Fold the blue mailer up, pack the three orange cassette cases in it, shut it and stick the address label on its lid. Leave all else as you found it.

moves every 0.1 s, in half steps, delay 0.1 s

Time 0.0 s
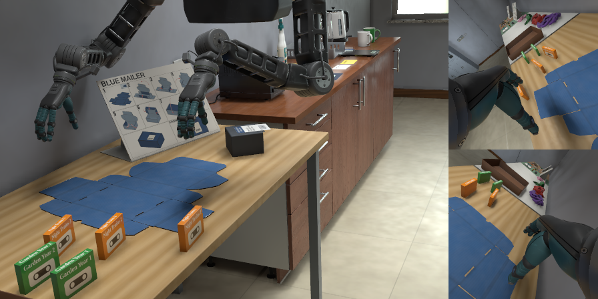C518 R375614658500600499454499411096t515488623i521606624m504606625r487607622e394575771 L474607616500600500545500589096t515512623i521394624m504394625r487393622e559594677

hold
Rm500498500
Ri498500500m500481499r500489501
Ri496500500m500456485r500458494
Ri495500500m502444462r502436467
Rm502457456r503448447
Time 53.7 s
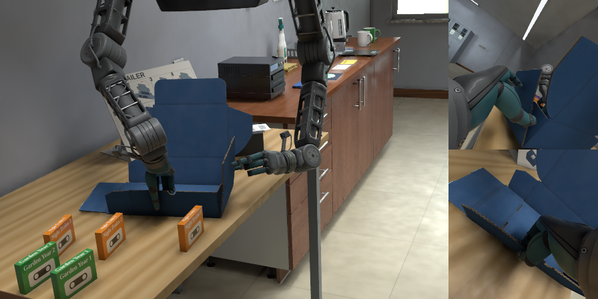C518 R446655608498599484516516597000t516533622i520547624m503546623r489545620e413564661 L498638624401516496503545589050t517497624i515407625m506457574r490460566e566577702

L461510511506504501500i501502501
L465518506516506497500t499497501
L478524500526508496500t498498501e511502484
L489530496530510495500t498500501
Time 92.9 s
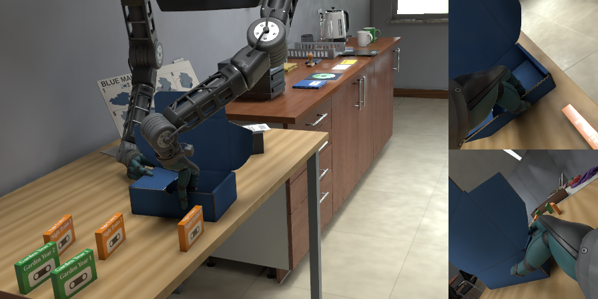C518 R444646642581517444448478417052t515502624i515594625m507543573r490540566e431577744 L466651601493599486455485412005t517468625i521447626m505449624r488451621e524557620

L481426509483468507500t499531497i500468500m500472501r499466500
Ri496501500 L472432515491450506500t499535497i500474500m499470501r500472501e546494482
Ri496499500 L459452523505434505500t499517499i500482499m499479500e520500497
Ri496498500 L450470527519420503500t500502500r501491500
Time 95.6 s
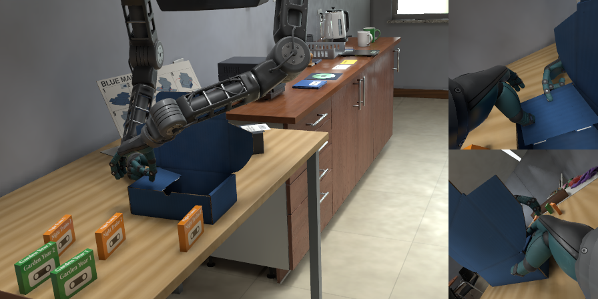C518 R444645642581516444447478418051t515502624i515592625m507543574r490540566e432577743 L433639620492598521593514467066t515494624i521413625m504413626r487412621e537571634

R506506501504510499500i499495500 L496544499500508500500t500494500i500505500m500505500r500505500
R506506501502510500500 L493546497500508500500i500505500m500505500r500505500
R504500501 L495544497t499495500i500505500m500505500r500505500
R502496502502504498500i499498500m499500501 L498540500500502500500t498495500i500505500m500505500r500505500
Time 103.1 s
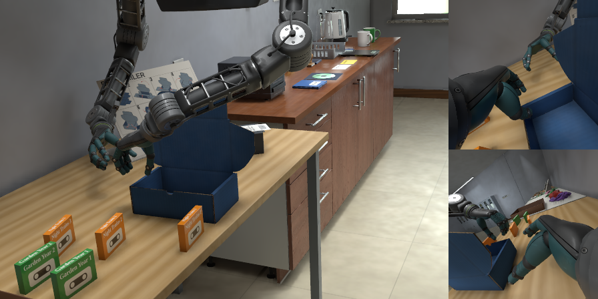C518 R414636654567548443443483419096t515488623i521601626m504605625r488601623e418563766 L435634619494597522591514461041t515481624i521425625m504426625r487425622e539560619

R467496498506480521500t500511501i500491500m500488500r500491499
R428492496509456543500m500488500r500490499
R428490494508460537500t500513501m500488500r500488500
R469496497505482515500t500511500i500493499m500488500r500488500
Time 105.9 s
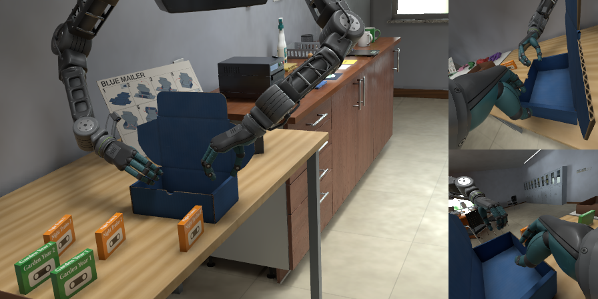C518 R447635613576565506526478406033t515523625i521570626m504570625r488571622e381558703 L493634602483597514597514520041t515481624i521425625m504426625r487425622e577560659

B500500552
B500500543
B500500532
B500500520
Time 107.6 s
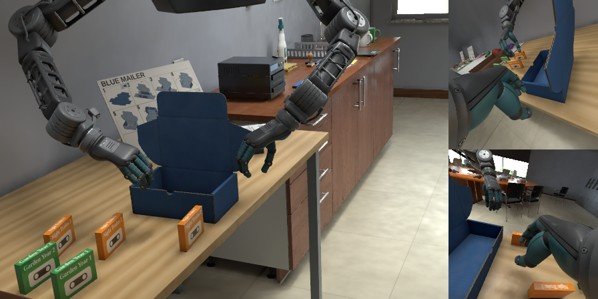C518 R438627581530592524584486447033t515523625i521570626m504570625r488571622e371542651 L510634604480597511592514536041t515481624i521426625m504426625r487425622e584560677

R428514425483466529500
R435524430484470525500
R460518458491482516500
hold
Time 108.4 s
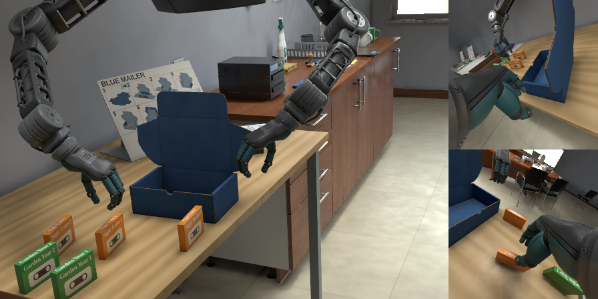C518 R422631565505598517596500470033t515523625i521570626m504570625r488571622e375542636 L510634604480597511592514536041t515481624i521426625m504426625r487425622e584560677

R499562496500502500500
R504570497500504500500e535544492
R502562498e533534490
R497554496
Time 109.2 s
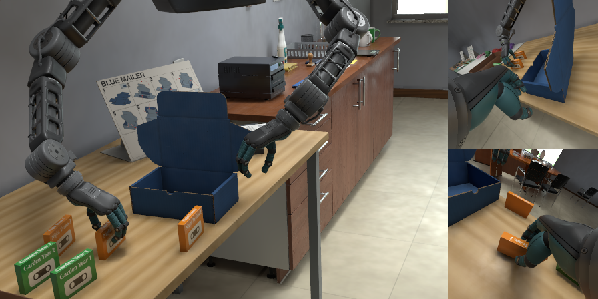C518 R423651564506598517595500469033t515523625i521570626m504570625r488571622e387555634 L511634604481597511592514536041t515481624i521426625m504426625r487425622e584560677

hold
Rt500506500i500494500m500495500r500495500
hold
Rt500506500i500494500m500495500r500495500
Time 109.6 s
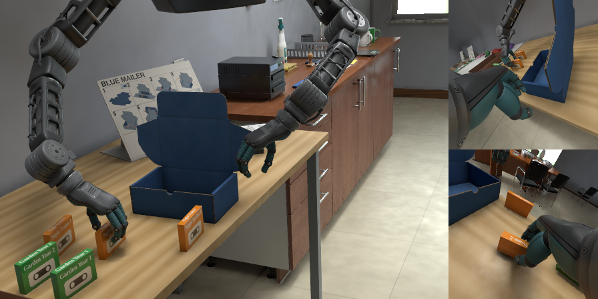C518 R422651564505598517595500469028t515525625i521568626m504568625r488569622e387555634 L510634604480597511592514536041t515481624i521426625m504426625r487425622e584560677

Rt500505500i500493500m500495500r500495500
Rt500505500i500494500m500495500r500495500
Rt500505500i500493500m500495500r500495500
Rt500501500i499498500m500495500r500495500
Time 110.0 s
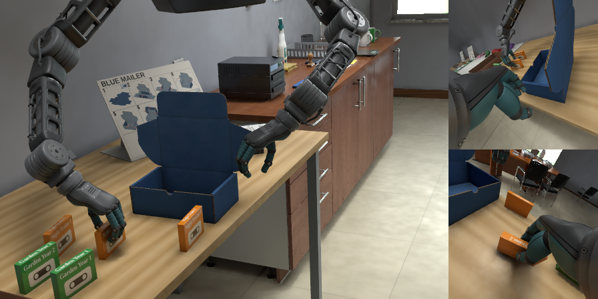C518 R422651564505598517595500469015t515531625i522561626m504562626r488562622e387555634 L510634604480597511592514536041t515481624i521426625m504426625r487425622e584560677

Rt500502499i499497499m500499500r500493500
Rt501510497i499494498m500499499r500493500
Rt502517495i500491497m500498498r500498499
Rt502521493i500489496m500496498r500498499
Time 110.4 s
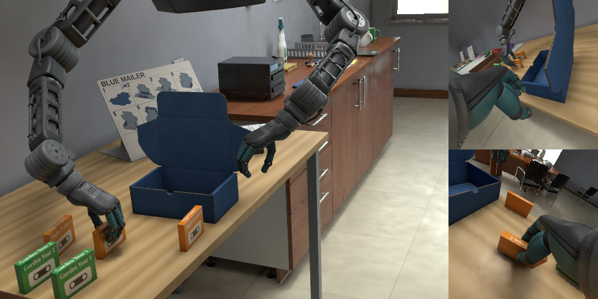C518 R422651564505598517595500469014t515531625i521559626m504560625r488557622e387555634 L510634604480597511592514536041t515481624i521426625m504426625r487425622e584560677

Rr500497499
Rt501519494i499488496r500498499
Rt500518494r500497499
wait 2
R500496500
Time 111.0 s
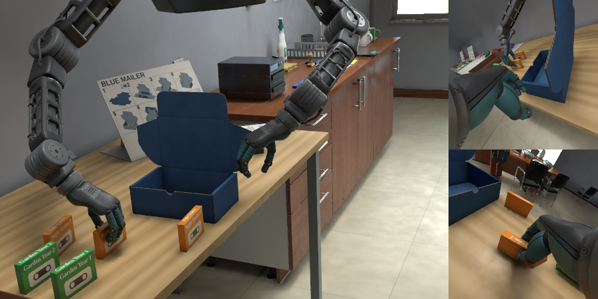C518 R422651564505598517595500469012t515532624i521559626m504559625r487558622e387555634 L510634604480597511592514536041t515481624i521426625m504426625r487425622e584560677

R500472500
R500446500
R498420498
R502406502
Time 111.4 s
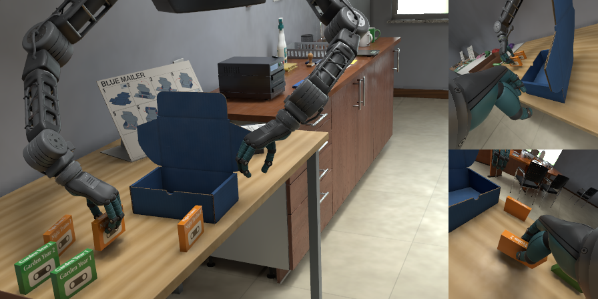C518 R422643564505599516595500469012t515532624i521560626m504559625r487558622e383551635 L510634604480597511592514536041t515481624i521426625m504426625r487425622e584560677

R517406513500502500500
R536418530e451422510
R562446556502504498500e461430511
R584472577502506498500e473448511
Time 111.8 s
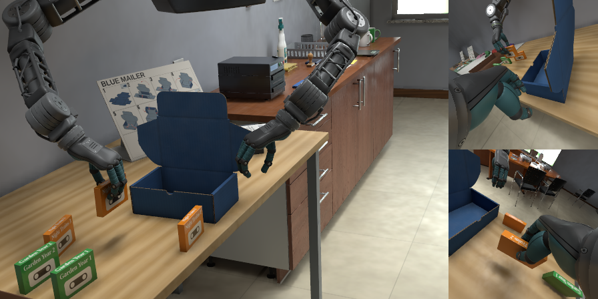C518 R427625568505599516595501467012t515532624i521559626m504559625r487558622e372536637 L510634604480597511592514536041t515481624i521426625m504426625r487425622e584560677

R594490587e483460505
R596494587500504498500e492464489
R594494585500506500500e501474480
R594496585t499518494r501496498
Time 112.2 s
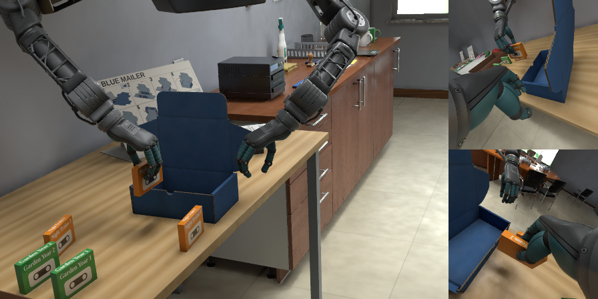C518 R448622587506599516593500464012t515532624i521560626m504559625r487558622e368525637 L510634604480597511592514536041t515481624i521426625m504426625r487425622e584560677

R594500587500504498500
R594504587502506498500
R594512585502506498500e522606567
R588516576500504500500t499518494r500498499
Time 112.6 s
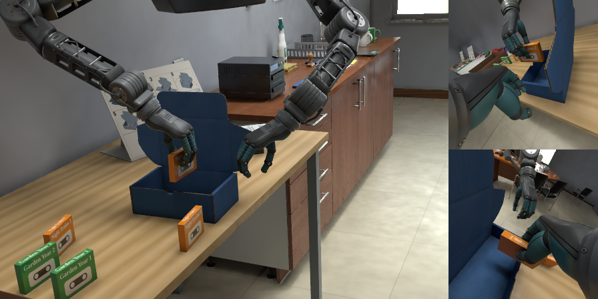C518 R468623606507598516592500461012t515532625i521559626m504559625r488557622e369532639 L510634604480597511592514536041t515481624i521426625m504426625r487425622e584560677

R554512545498502500500
R518504513
hold
hold
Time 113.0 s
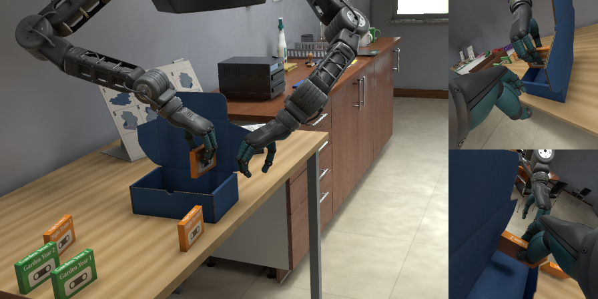C518 R478625614507599516591500459012t515532624i521559626m504559625r487558622e374547649 L510634604480597511592514536041t515481624i521426625m504426625r487425622e584560677

R500526500
R498552500500498500500
R500562500
R500562500
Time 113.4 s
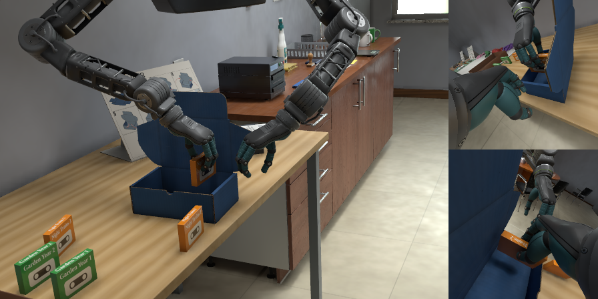C518 R478634614507599516592500460012t515532624i521559626m504559625r487558622e377551650 L510634604480597511592514536041t515481624i521426625m504426625r487425622e584560677

R500562500
R500558500
R500546500
R500534500
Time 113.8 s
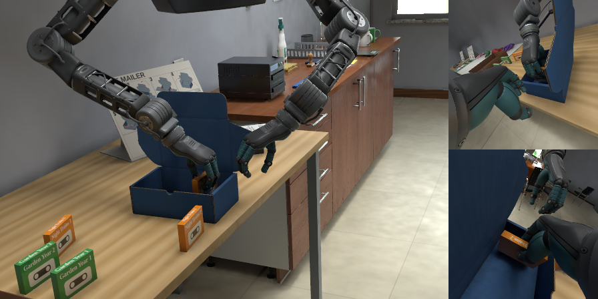C518 R478645614507598516592500460012t515532624i521559626m504559625r487558622e380555650 L510634604481597511592514536041t515481624i521426625m504426625r487425622e584560677

R500526500
R500522500
hold
R500504500
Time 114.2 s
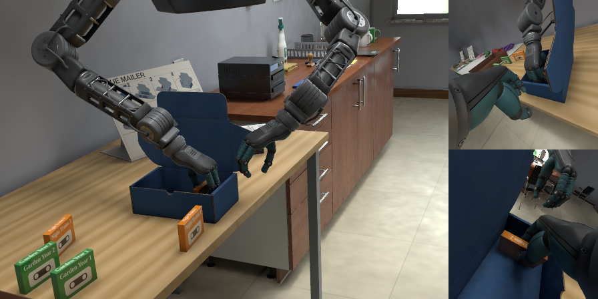C518 R478651614507599516592500460012t515532624i521559626m504559625r487558622e383558650 L510634604481597511592514536041t515481624i521426625m504426625r487425622e584560677

hold
hold
Rt499513496i500491497m500497499
Rt500505499i500497499m500499500r500499500
Rt500499500i500501500m500501500r500501500
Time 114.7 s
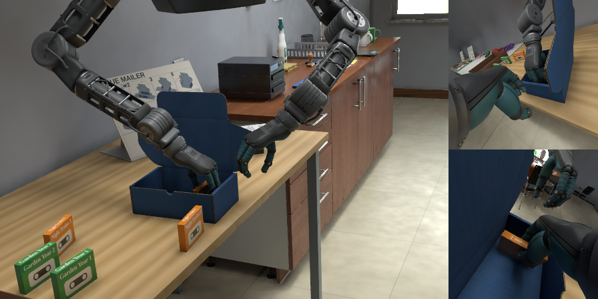C518 R478651614507599516592500460012t515532625i521559626m504559625r487558622e383558650 L510634604480597511592514536041t515481624i521426625m504426625r487425622e584560677

Rt500497500i500504500m500503500r500504500
Rt500496500i500505500m500506500r500505500
Rt500490499i500513499m500511500r500510500
R500500500t500493499i500509499m500508500r500510500
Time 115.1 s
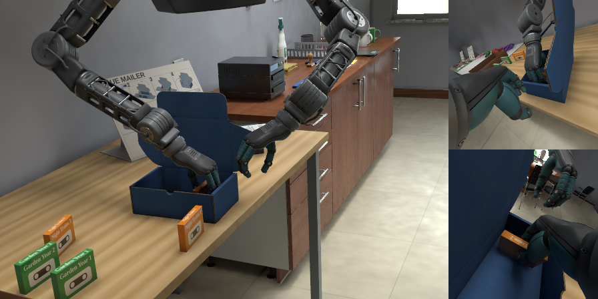C518 R478651614507599516592500460019t515529625i521563626m504562625r487562622e383558650 L510634604480597511592514536041t515481624i521426625m504426625r487425622e584560677

Rt500496499i500505499m500506500r500507500
Rm500503500
Rt500501500
hold
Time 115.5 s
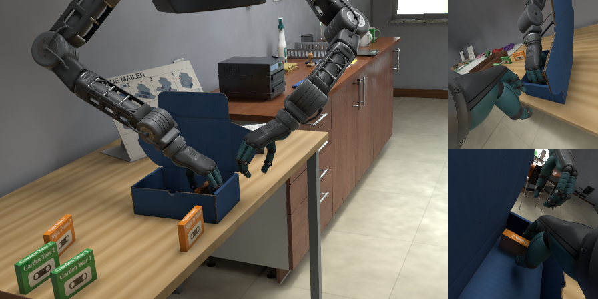C518 R478651614507599516592500460033t515523624i521571625m504571625r487571622e383558650 L510634604480597511592514536041t515481624i521426625m504426625r487425622e584560677

hold
R500496500
R500474500
R500446500
R500422498m500499500
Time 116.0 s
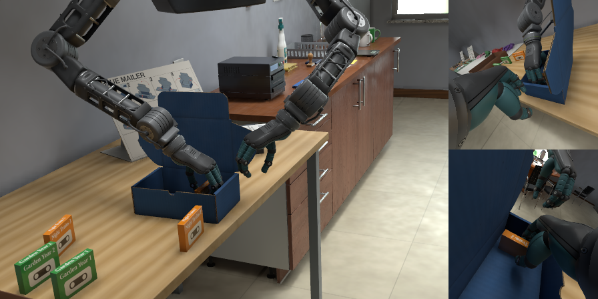C518 R478649614507599516592500460033t515523624i521571625m504572625r487571622e382557650 L511634604480597511592514536041t515481624i521426625m504426625r487425622e584560677

R499408494502500500500
R496408474510500496500e474450464
R491420449517498493500e482448442
R485452413521496492500e503468435
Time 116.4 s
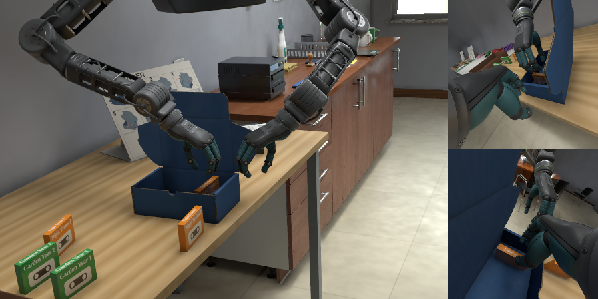C518 R477630612508598518592500460033t515523624i521571625m504571625r487571622e376548647 L510634604480597511592514536041t515481624i521426625m504426625r487425622e584560677

R479486388523496492500e525502447
R479504376523498490500e546536460
R480514373523498490500
R482530381521498492500
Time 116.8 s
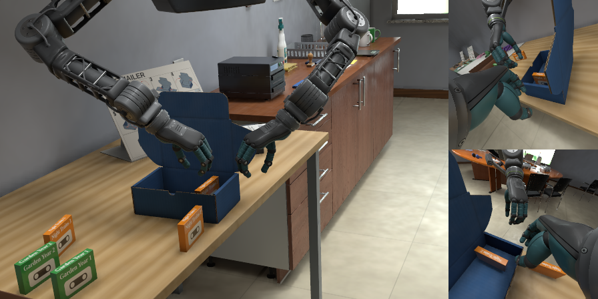C518 R473624590513593534593501462033t515523624i521571625m504571625r487571622e380547635 L510634604480597511592514536041t515481624i521426625m504426625r487425622e584560677

R484542393519498493500
R488534431511498496500
R494516475504500499500
R495506497
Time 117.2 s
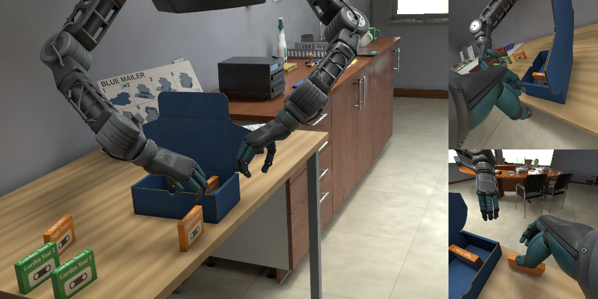C518 R471631569518587547594500465033t515523624i521571625m504571625r487571622e397558625 L511634604481597511592514536041t515481624i521426625m504426625r487425622e584560677

hold
hold
R497522496
R497552492500502500500
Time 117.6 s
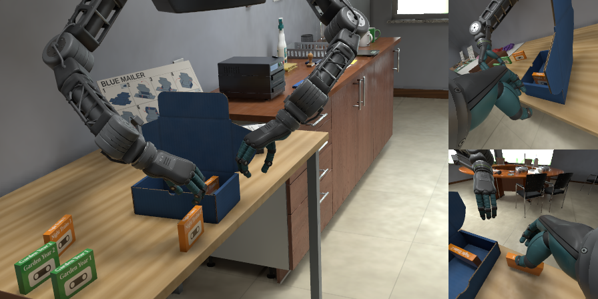C518 R470631569518587547593500464033t515523624i521571625m504571625r487571622e398558625 L511634604480597511592514536041t515481624i521426625m504426625r487425622e584560677

R499566492
R499564494
R497558496
R498554498
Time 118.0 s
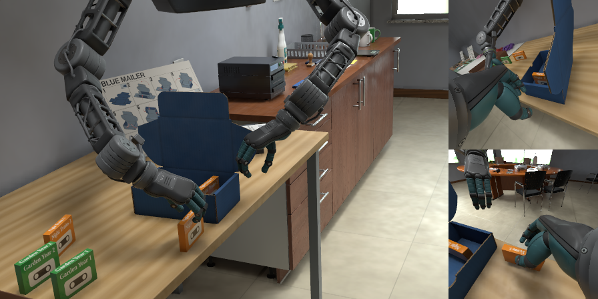C518 R470644567519586547593500463033t515523624i521571625m504571625r487571622e406563624 L511634604481597511592514536041t515481624i521426625m504426625r487425622e584560677

R500536500
R500514500
hold
hold
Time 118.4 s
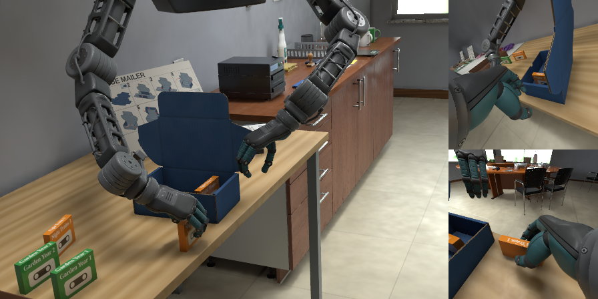C518 R470651567518586547593500463033t515523624i521571625m504571625r487571622e412565623 L511634604481597511592514536041t515481624i521426625m504426625r487425622e584560677

Rt500501500i500499500m500498500r500497500
Rt500503500i500496500m500496500r500494500
Rm500496500
Rt500503500i500496500m500496500r500494500
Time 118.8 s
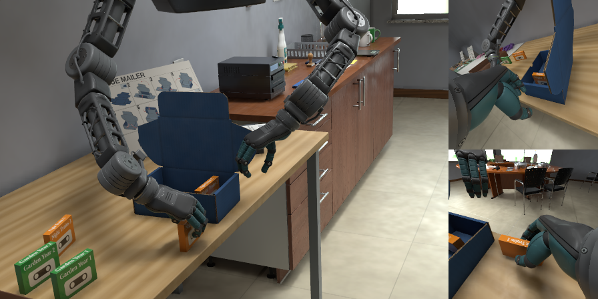C518 R469651567518587547593500463029t515525624i521569625m504568625r487567622e412565623 L510634604480597511592514536041t515481624i521426625m504426625r487425622e584560677

Rt500503500i500496500m500496500r500494500
Ri500496500m500496500r500494500
Rt500498500i500496500m500496500r500494500
Ri500496500m500495500r500494500
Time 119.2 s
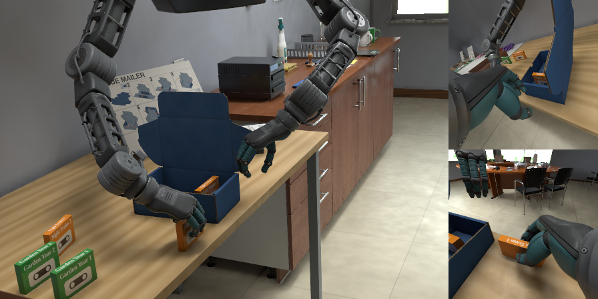C518 R469651567518587547593500463021t515528624i521564625m504563625r487560622e412565623 L510634604480597511592514536041t515481624i521426625m504426625r487425622e584560677

Ri500496500r500494499
Ri500496500m500495500r500494499
Ri500496500m500495500r500495500
Ri500496500m500495500
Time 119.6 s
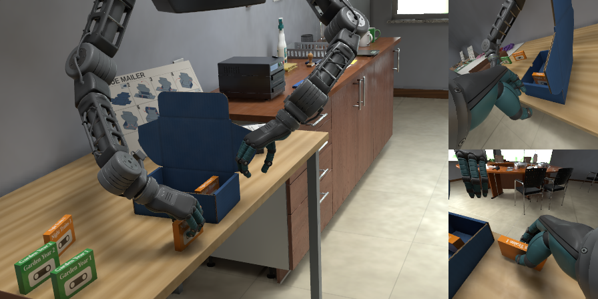C518 R469651567518587547593500463019t515525624i521559625m504558625r487553622e412565623 L510634604480597511592514536041t515481624i521426625m504426625r487425622e584560677

Ri500496500m500495500r501500500
Ri500496500m500495500
Ri500495500
Rm500501500
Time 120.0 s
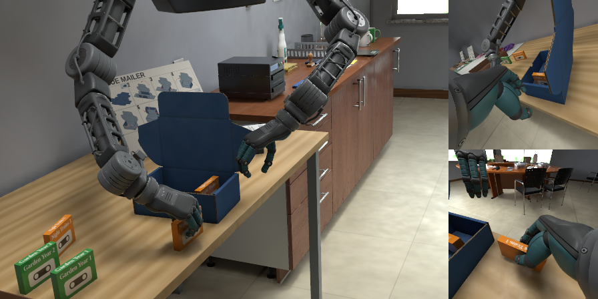C518 R469651567518587547593500463015t515524624i521555625m504553626r488552622e412565623 L510634604480597511592514536041t515481624i521426625m504426625r487425622e584560677

Rt500509499i499498499m500499499r500499500
Rt501516497i499496497m500497498r500499499
Rt502521495i499492496m500495497r500498499
Rt501518495m501494497r500498499
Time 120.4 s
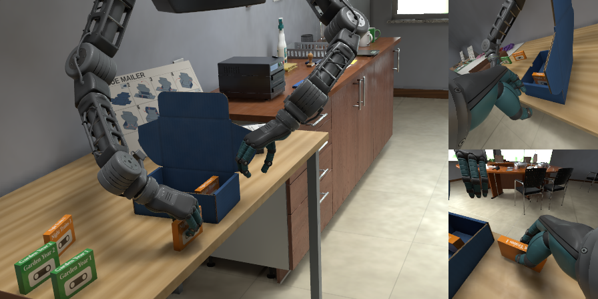C518 R469651567518587547593500463013t515526624i521555625m504553625r488552621e412565623 L510634604480597511592514536041t515481624i521426625m504426625r487425622e584560677

Rt501518495i499489496m501492497
Ri499488496
hold
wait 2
R500482500
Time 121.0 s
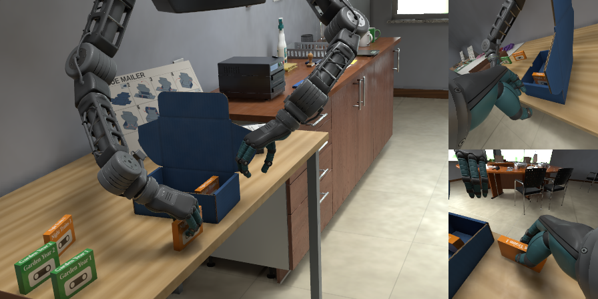C518 R469651567518587547593500463012t515526624i521554626m504552626r488551621e412565623 L510634604480597511592514536041t515481624i521426625m504426625r487425622e584560677

R500454500
R498426498
R500408500e436466505
R496404515e429458510
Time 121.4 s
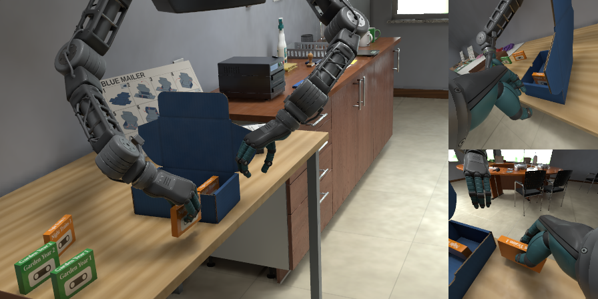C518 R469640567518587546593500463012t515526624i521554626m504552626r488551621e405562624 L510634604480597511592514536041t515481624i521426625m504426625r487425622e584560677

R488412537502502500500
R478438573
R469466605
R464484620
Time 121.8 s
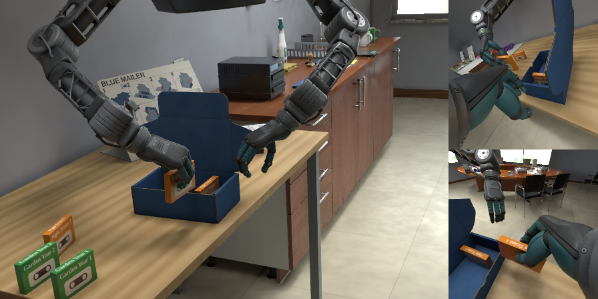C518 R466623578518587546593501462012t515526624i521554626m504552626r488551621e388553629 L510634604480597511592514536041t515481624i521426625m504426625r487425622e584560677

R464492620502502498500
R467496615e436422541
R466500611e448420529
R466506609
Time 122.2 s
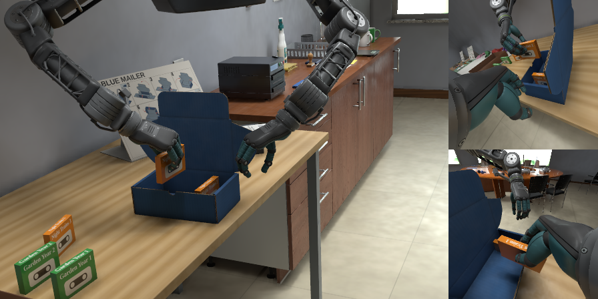C518 R458622604519587546592500461012t515526624i521554626m504552626r488551621e371538641 L510634604480597511592514536041t515481624i521426625m504426625r487425622e584560677

R465516616
R469518603502502500500
R483510556
R494502513500500500500
